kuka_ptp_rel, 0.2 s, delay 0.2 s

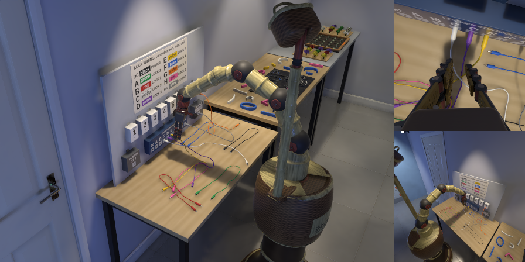R joints -14 28 27 74 1 42 -18, 714 180 155, 15 5 -99, 52 -86 3, 25. Torso joints 239. Base. Camera -832 1452 1453, 62 -57 -54, -67 -74 1

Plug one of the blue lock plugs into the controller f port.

PTP_REL {A1 2.45, A2 0.65, A3 -0.18, A4 -1.01, A5 1.45, A6 0.17, A7 -18.23}
